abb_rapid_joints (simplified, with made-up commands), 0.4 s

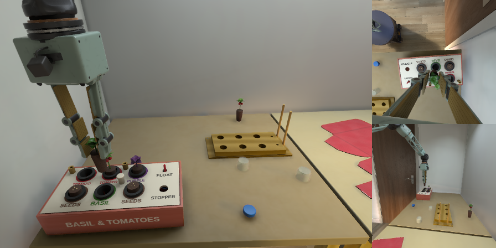R joints 32 53 75 -1 53 69, 824 -505 218, -1 0 -100, 98 -18 -1, 34. Torso joints 221. Base. Camera 606 -109 487, 1 -88 -48, -100 1 -4
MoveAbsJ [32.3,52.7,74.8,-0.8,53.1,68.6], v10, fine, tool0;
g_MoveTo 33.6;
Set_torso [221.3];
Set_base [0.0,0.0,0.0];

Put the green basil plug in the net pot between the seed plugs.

MoveAbsJ [31.9,54.8,75.7,0.1,49.7,68.3], v150, fine, tool0;
g_MoveTo 31.2;
